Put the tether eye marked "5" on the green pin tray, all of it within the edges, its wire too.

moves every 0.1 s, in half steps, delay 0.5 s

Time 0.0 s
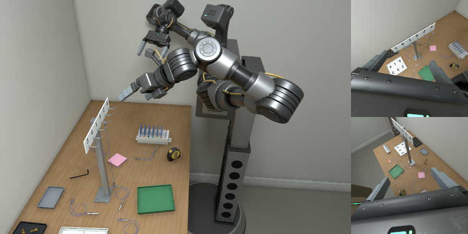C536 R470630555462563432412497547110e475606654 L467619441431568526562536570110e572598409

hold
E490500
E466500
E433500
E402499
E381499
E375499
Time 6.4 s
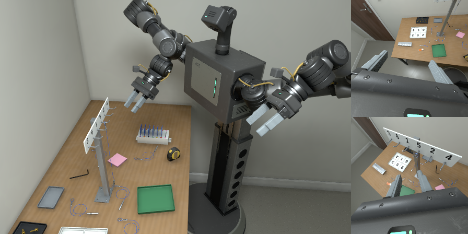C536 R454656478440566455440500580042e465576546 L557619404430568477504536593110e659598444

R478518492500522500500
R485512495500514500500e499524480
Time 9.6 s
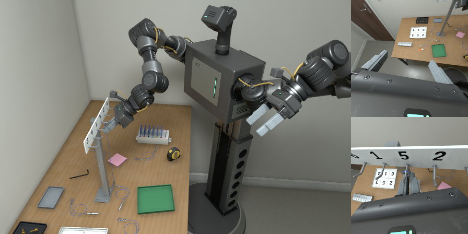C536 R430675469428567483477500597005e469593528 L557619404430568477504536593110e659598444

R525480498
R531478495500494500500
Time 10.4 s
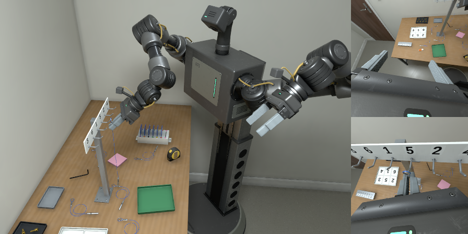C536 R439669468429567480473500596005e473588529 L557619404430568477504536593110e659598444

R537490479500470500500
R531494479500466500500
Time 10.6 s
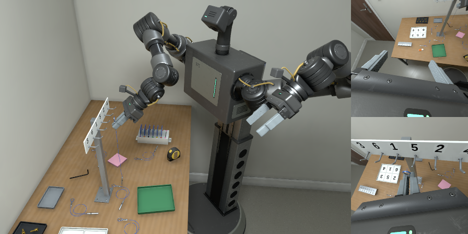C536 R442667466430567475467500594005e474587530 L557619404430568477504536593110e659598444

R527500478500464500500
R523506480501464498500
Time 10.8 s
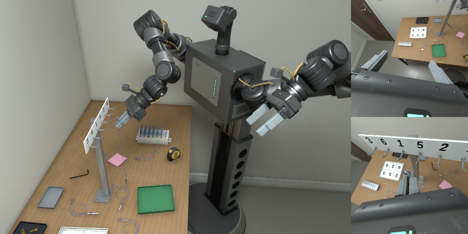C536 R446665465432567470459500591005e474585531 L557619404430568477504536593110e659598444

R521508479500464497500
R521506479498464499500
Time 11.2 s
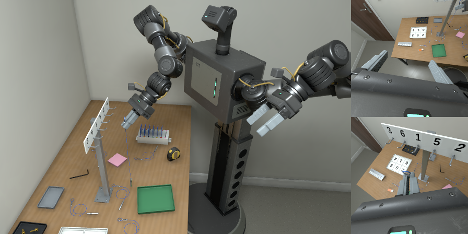C536 R453664460441567455439499579005e472582535 L557619404430567477504536593110e659598444

R523506480498462499500
R521508481498462499500e461518524
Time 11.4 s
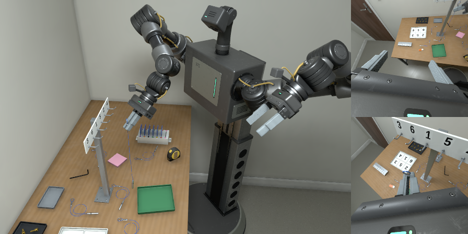C536 R456665458448567448429500570005e468582538 L557619404430568477504536593110e659598444

R520508483500464500500
R523508483500464500500
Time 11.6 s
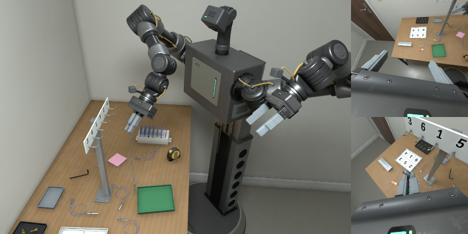C536 R457665456453567443422500563005e466583539 L557619404430568477504536593110e659598444

R523506483498466499500
R520506486498470499500
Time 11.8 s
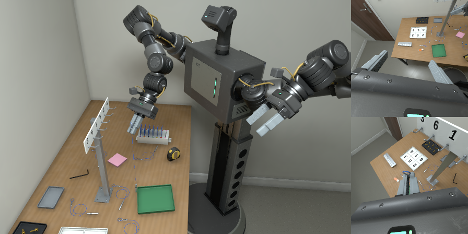C536 R461666453464567435412500548005e459585543 L557619404430567477504536593110e659598444

R515506489500474500500
R513504490500478500500
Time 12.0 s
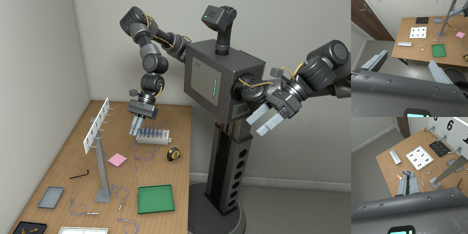C536 R463667452473567431407500536005e456587545 L557619404430568477504536593110e659598444

R512502492500482500500
R511502494500484500500
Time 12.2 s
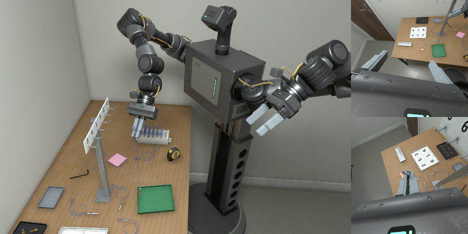C536 R465668450482567428403500524005e452590547 L557619404430568477504536593110e659598444

R508504494500486500500
R507502495498488499500
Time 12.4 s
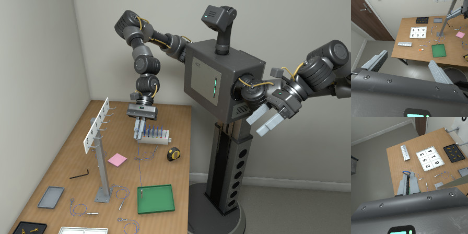C536 R467669448489567427401500514005e450592548 L557619404430568477504536593110e659598444

R504502498
R503500500500496500500
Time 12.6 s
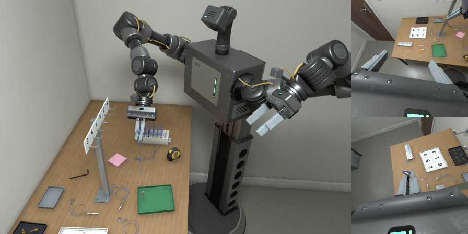C536 R468669447494567426400500508005e448593549 L557619404430568477504536593110e659598444

hold
hold
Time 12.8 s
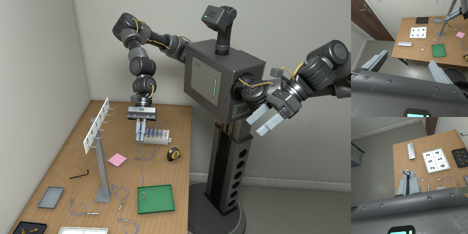C536 R469669447497567426400499503005e448594549 L557619404430568477504536593110e659598444

hold
hold
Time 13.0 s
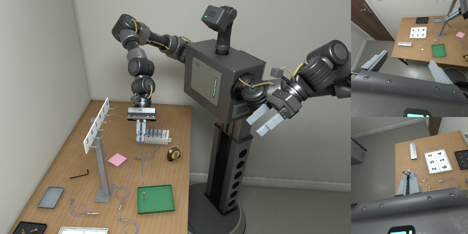C536 R470670446500567426400500499005e446595550 L557619404430568477504536593110e659598444

hold
hold
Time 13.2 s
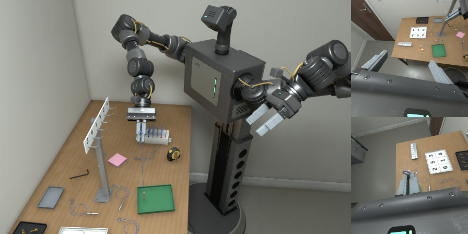C536 R470670446501567426400500498005e446595550 L557619404430568477504536593110e659598444

R500514500500506500500
R500528500500512500500e508506481
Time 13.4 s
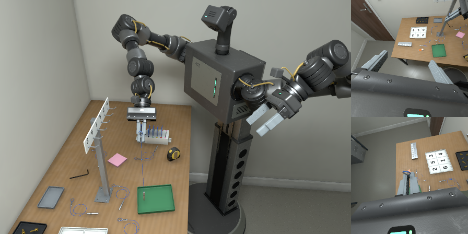C536 R470669446501567426400500498005e446595549 L557619404430568477504536593110e659598444

R500542503500520500500e512512474
R498548506500524500500e512516471
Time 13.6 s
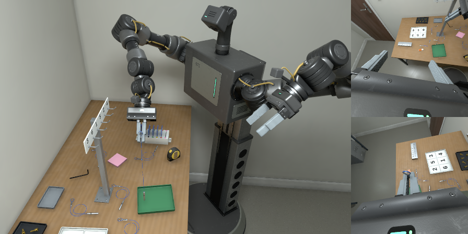C536 R470670446501567426400500498005e446595549 L557619404430568477504536593110e659598444

R497544516500520500500e508514478
R496532529500516500500
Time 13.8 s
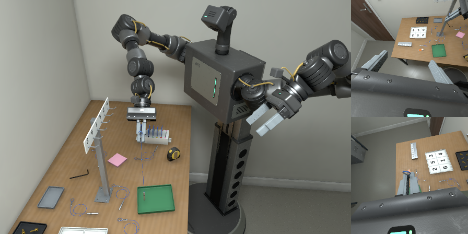C536 R470670446500567426400500500005e447596549 L557619404430568477504536593110e659598444

R496522544
R494516559
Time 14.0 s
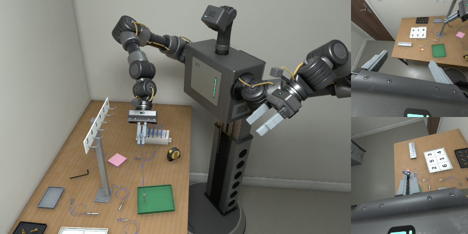C536 R470675446495567426400500507005e448597546 L557619404430568477504536593110e659598444

R494514571501502498500
R493518579
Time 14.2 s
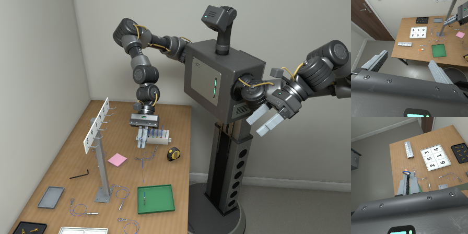C536 R470680448489567427401500514005e449599544 L557619403430568477504536593110e659598444

R493526581500504500500e476502537
R493534581500508500500e481508528
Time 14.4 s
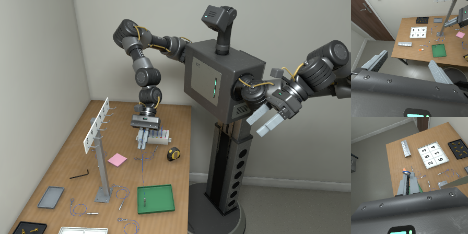C536 R469682452486567427402500518005e448599544 L557619403430568477504536593110e659598444

R495542580500510500500e480518520
R493550579502510501500e481526513
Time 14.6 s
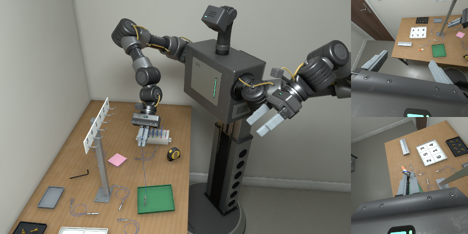C536 R469684459486567427402500519005e445599549 L557619404430568477504536593110e659598444

R493556579502512501500e482532506
R494560577501514498500e483542498
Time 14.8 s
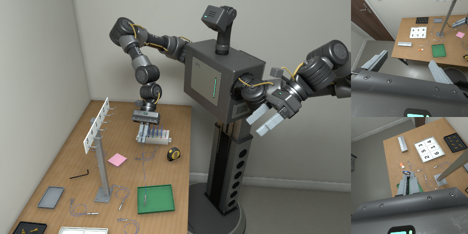C536 R468686466486567427402500520005e443599551 L557619404430568477504536593110e659598444

R492560570500514500500
R493562563500514500500e475572505
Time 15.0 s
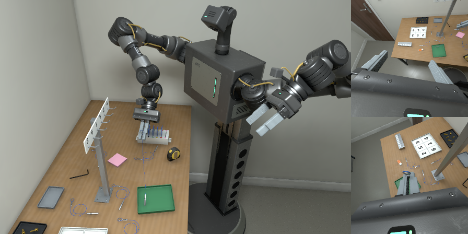C536 R467691477483567428403500524005e440601555 L557619404430568477504536593110e659598444

R495552546500510500500e478570505
R497536531500506500500e486546501
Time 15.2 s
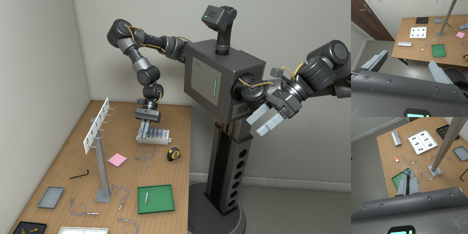C536 R467695483480567429404500527005e439603556 L557619404430568477504536593110e659598444

R497518516e493520499
Re498504499
